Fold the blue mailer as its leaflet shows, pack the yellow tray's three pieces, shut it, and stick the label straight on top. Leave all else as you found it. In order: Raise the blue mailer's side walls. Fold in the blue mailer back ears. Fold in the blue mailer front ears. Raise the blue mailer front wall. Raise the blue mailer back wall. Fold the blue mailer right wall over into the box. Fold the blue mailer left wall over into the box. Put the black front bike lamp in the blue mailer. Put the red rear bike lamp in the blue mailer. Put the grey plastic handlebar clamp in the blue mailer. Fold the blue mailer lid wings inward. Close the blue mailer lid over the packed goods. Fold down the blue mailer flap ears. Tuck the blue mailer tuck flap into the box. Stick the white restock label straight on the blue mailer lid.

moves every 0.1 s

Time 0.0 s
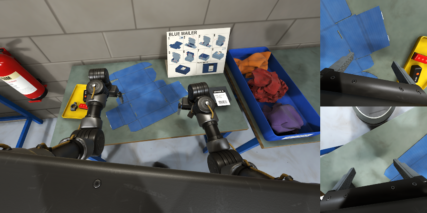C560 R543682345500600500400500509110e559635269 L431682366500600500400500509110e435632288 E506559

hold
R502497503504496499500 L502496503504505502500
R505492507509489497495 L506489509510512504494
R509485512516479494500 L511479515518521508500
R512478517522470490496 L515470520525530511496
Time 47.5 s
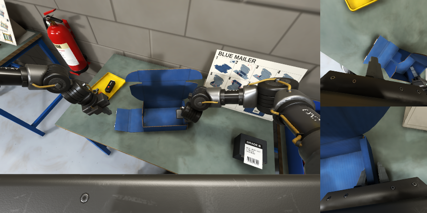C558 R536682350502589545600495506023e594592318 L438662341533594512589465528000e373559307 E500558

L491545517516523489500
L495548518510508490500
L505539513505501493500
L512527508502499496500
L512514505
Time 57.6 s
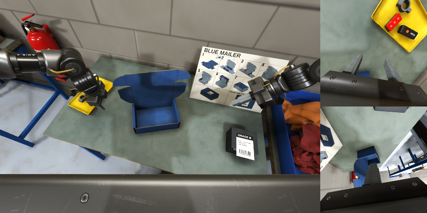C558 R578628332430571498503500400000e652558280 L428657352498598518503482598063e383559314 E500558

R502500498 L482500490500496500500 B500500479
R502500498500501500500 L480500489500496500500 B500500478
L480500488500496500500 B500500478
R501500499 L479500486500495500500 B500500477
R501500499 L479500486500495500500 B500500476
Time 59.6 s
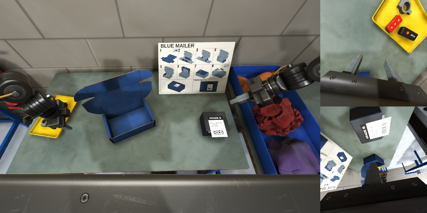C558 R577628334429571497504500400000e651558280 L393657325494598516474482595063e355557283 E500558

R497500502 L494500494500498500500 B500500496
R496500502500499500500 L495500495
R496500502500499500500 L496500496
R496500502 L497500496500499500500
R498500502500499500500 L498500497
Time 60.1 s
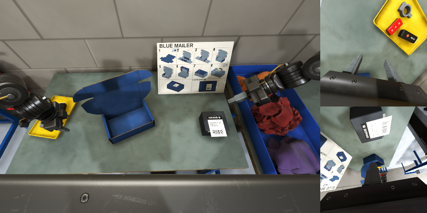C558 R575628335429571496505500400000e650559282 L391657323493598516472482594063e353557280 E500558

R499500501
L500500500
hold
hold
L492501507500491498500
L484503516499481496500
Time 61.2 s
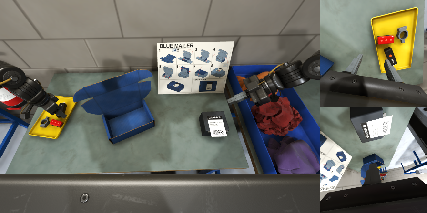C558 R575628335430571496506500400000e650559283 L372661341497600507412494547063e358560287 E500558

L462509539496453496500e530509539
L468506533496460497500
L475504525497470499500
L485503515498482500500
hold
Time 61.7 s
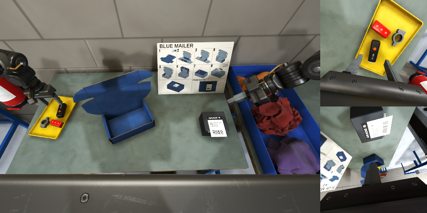C558 R575629335430571496506500400000e650559282 L358664356501600500401501488063e372566303 E500558

L498500501500498501500
hold
hold
hold
hold
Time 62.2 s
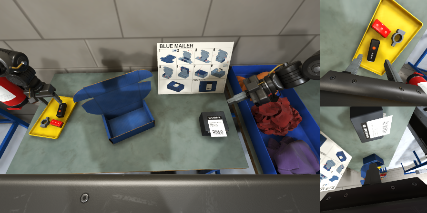C558 R575628335429571496506500400000e650559283 L357665356500600500401500486063e373566304 E500558

L500500500
L500503500
L500511501
L501520503500499500500
L501529505
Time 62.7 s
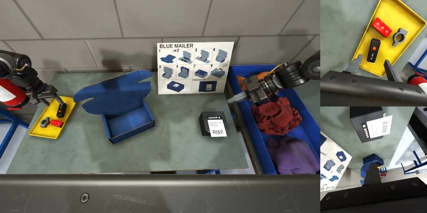C558 R575628335429571496506500400000e650559283 L357669357500600500401500486063e376570306 E500558

L502531506500499500500
L501528503e525526510
L500522501501499500500e521523506
L499519500e521523504
L500515500e520520504
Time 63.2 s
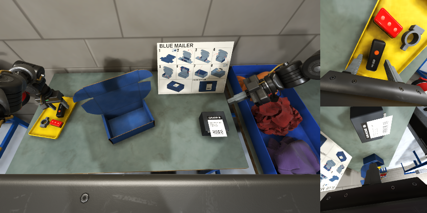C558 R575628335429571496506500400000e650559283 L358681358500600500401500484063e389583311 E500558

L500510500e511512502
hold
hold
L500499500500500500460
L500499500500500500460
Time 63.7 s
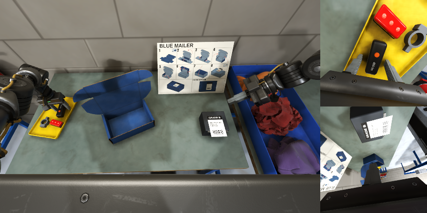C558 R575628335429571496506500400000e650559283 L358684358500600500401500484063e391585311 E500558

L500500500500500500460
L500500500500500500460
L500500500500500500460
L500500500500500500490
L500497500500500500490
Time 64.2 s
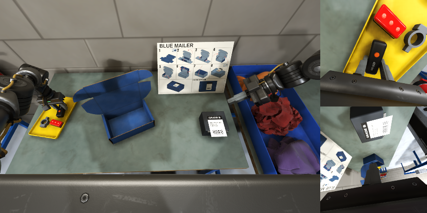C558 R575628335429571496506500400000e650559283 L358684358500600500401500484034e392586311 E500558

L500488500500500500490
L500478500
L500472499
L500474499
L500484499
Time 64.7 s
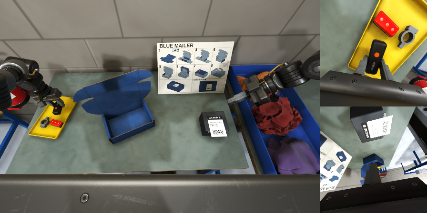C558 R575628335429571496506500400000e650559283 L358674359500600501401500484034e382576309 E500558

hold
hold
hold
L507497492500501500500
L514493482500502500500
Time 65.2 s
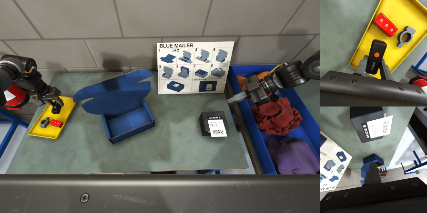C558 R575628335429571495506500400000e650558282 L359673357500600500401500485034e379574306 E500558

L523487471500504500500
L530483464500505499500
L538480457500506499500
L543479451500507499500
L546479449499507499500
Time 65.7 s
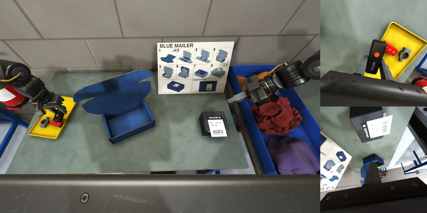C558 R575628335429571495506500400000e650559283 L374665340500600501400500494034e359567288 E500558

L547480448499508499500
L549484449499510499500
L552489452499511499500
L559494462499512500500e509504514
L565498475499513500500e522503535
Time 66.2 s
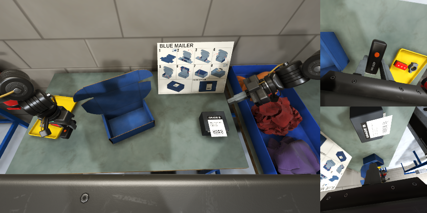C558 R575628335430571496506500400000e650559283 L400657317500600501401500510034e356566282 E500558

L569500494499511500500e536499554
L569500512499507499500e549494563
L567499524499504500500e555497561
L565499529499503500500e559493556
L562502528500503500500e559496547
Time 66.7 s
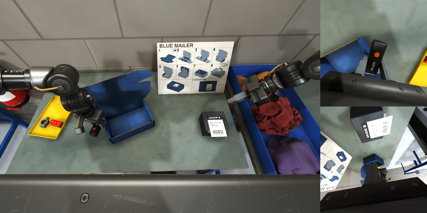C558 R575628335430571495506500400000e650559282 L433657322500600500403500522034e379564310 E500558

L557506526500503500500e557502537
L542519519e543514522
L523533511
L507542504
L500544500
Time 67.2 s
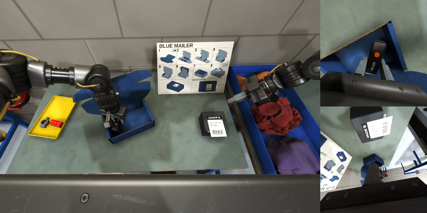C558 R575628335429571496506500400000e649559282 L450669330500600499403500525034e398572320 E500558

L498536499
L499526499
L500518500
L500516499500500500515
L499511499
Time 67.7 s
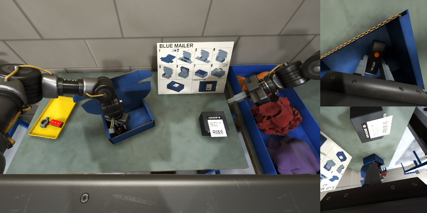C558 R575628335429571496506500400000e650559283 L451682330500600500403500525033e400581318 E500558

hold
hold
hold
hold
hold
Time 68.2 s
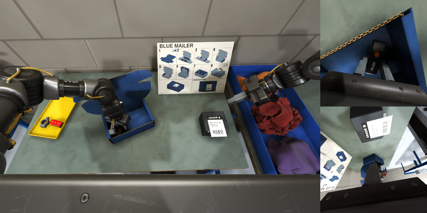C558 R575628335429571496506500400000e650559283 L450684330500600500403500525040e400582318 E500558

hold
hold
L500492500
L500481500
L500466500
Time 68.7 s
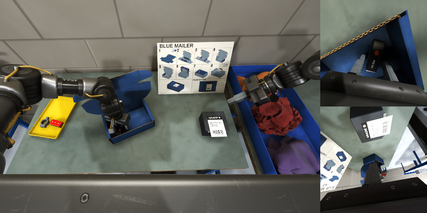C558 R575628335429571495506500400000e650559283 L451680330500600500403500525048e399580318 E500558

L500454500
L493447497500503500500
L482447491500506500503e476460498
L463463482500511500500e461466486
L444483474500516500506e449479471
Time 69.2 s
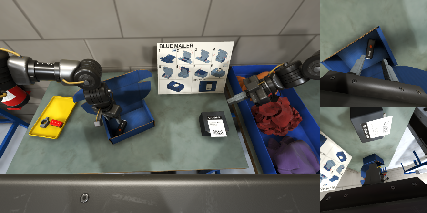C558 R575628335429571495506500400000e650559283 L446659328500600501405500530048e389564317 E500558

L432497468499519500500e440490457
L430501468499521500500e440492449
L429502475500524500500
L429502487500529500500
L429502505500535501500
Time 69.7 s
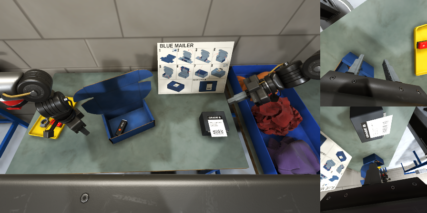C558 R575628335429571496506500400000e650559283 L409657314501600500426500567055e360559291 E500558

L433502523500541501500
L432505533500544501500e489490483
L433510534500544500500
L433513532500543500500
L434514529501541501500
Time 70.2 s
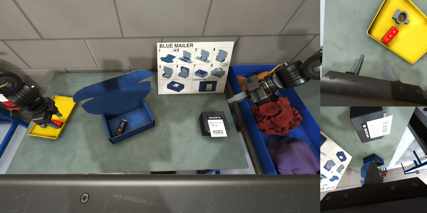C558 R575628335429571496506500400000e650559282 L375660328501600500488501599055e354556282 E500558

L445512523501534501500
L459509517501525501500
L477505511500515501500
L492502505
hold
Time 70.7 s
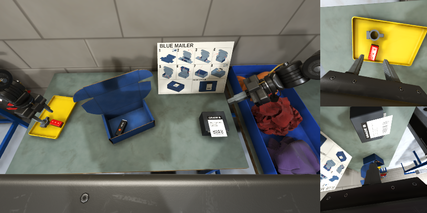C558 R575628335430571496506500400000e650559282 L357664335500600500525500597054e357558286 E500558

hold
L500500500501500500500
hold
hold
L502510499500501500500
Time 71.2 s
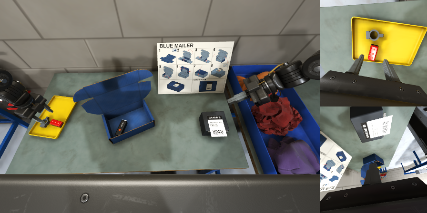C558 R575628335430571496506500400000e650559283 L357664335500600501525499597054e356558285 E500558

L503520499
L504528498499502500500
L504531499e510515510
L503529500500501500500
L502523500
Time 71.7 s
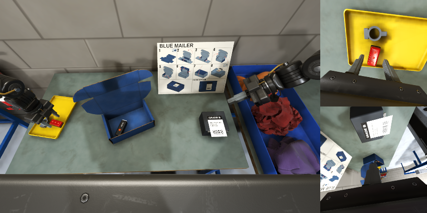C558 R575628335430571496506500400000e650559283 L359677335500600500527500596054e360565290 E500558

L501519500
L500516500
L500510500
hold
hold
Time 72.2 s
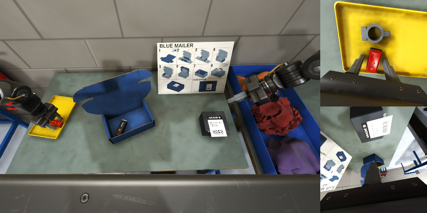C558 R575628335429571496506500400000e650559283 L359684335500600500528500596054e362569291 E500558

L500499500500500500460
L500499500500500500460
L500500500500500500460
L500500500500500500464
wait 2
L500498500
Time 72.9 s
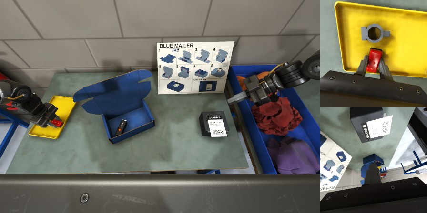C558 R575628335429571496506500400000e650559283 L359684335500600500528500596031e362569291 E500558

L500490500
L500480500
L500474499
L500475499
L500483499
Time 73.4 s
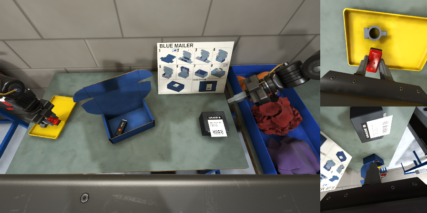C558 R575628335429571496506500400000e650559283 L359675335500600500528500596031e359564289 E500558

L500493500
hold
hold
hold
L509497495
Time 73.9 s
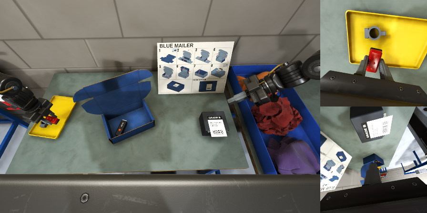C558 R575628335429571495506500400000e650559283 L359673335500600500527500596031e359563288 E500558

L521494489
L537489481
L549486473e492488490
L557483469e494490492
L561482467500499500500e498493498
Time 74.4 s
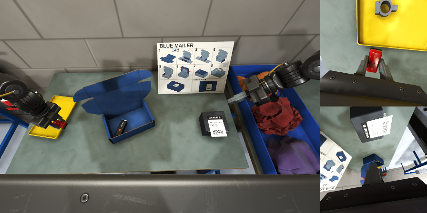C558 R575628335429571495506500400000e650559283 L378668325500600500528500596031e355559284 E500558

L562482467
L562483467
L564484471
L566485478
L568489494499499499500e539503550
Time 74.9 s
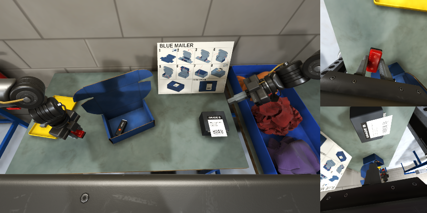C558 R575628335430571496506500400000e650558283 L410659310500600501527499596031e361559292 E500558

L569493509e552503557
L568497521e561502557
L566498528
L566499530
L566499531
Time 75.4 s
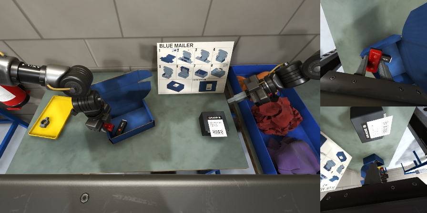C558 R575628335429571495506500400000e650558282 L443657320500600500526500597031e389560317 E500558

L563502529
L557508527
L539522518e542517511
L520537509e526524503
L505543503
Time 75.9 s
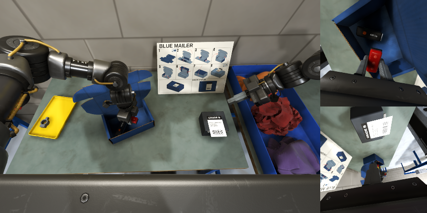C558 R575628335429571496506500400000e649559282 L466665331500600499526501597031e413567327 E500558

L499543500
L498534500
L499524500
L499518500
L500515499500500500515
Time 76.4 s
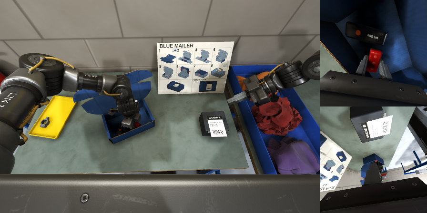C558 R575628335429571496506500400000e650559283 L467681331501600500526500597031e416578324 E500558

L499509500
hold
hold
L500499499
L500490499
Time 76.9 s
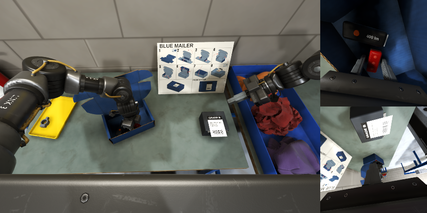C558 R575628335429571496506500400000e650559283 L467683331500600500526500597046e416580324 E500558

L500479500
L500465500
L499456500500499500500e493469507
L494449498500498500500e489463506
L486449493500495501504e481464502
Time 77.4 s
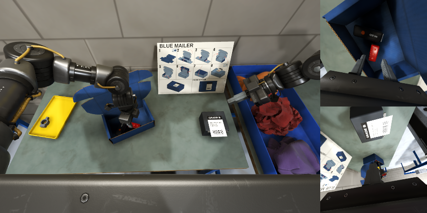C558 R575628335429571495506500400000e650559283 L466666331501600500524499597046e413568326 E500558

L467463484500488501500e463474493
L449483476499480500508e448489482
L436497470499476500500e437496473
L433501469499475500504
L434501469500475500500
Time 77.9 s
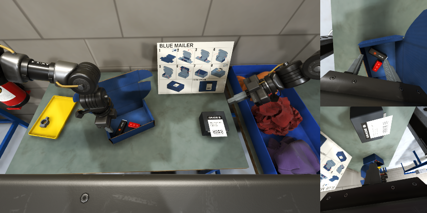C558 R575628335429571495506500400000e650558283 L442656319500600500493500600058e388560317 E500558

L437501470500475500500
L436502475500474500500
L434503483499473500503
L432504498499472500500e455491445
L431506511500472500500e468489454
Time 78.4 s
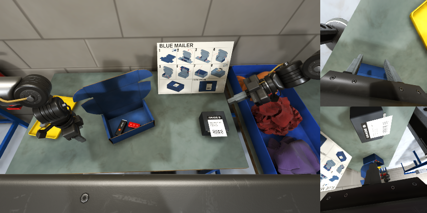C558 R575628335429571496506500400000e650559283 L409657310501600500449500586061e359559290 E500558

L433506522500472500500e477493463
L435506526500472500500e485497473
L435507528500471501500e491499483
L434507528500471501500e496500492
L435507528500472500500e500502500
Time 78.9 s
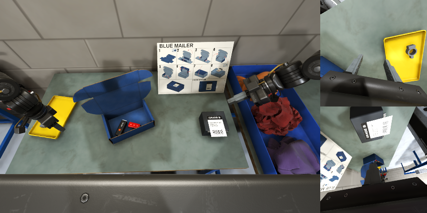C558 R575628335429571496506500400000e650559283 L376661322500600500414500551061e352557278 E500558

L436506528500472500500
L438506528501473501500
L442506526501475501500
L455505520500480501500
L469503514500486501500
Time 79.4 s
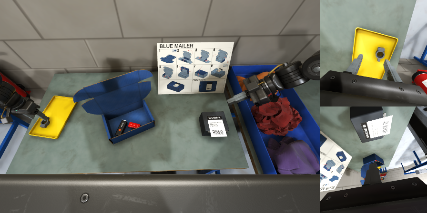C558 R575629335430571496506500400000e650559283 L347664334501600500400501510061e356561283 E500558

L485501508500493501500
hold
hold
L501500500
hold
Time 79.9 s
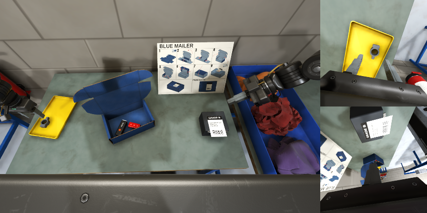C558 R575629335429571496506500400000e650559283 L343665336500600500400500504061e357562286 E500558

hold
hold
L500510500
L499520500
L498528501
L498531502
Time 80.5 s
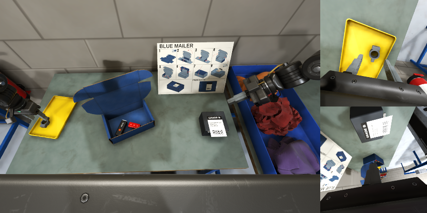C558 R575628335429571496506500400000e650559283 L342673336500600500400500504061e359567288 E500558

L499529501500501500500
L500523500
L500519499
L500516500
L500510500
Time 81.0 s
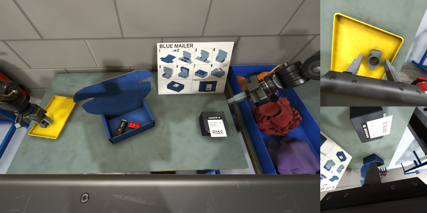C558 R575628335429571496506500400000e650559283 L342684337500600500400500504061e365576292 E500558

hold
hold
L499499500500500500460
L499499500500500500460
L500500500500500500460
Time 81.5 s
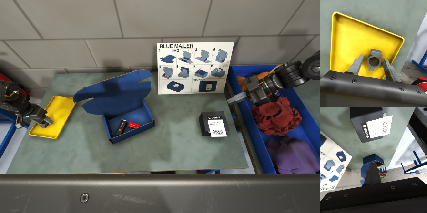C558 R575628335429571496506500400000e650559283 L342684337500600500400500504050e366577293 E500558

L500500500500500500460
L500500500500500500460
L500500500500500500490
L500498499500500500490
L500490499500500500490e493488496
L500480500e489480494
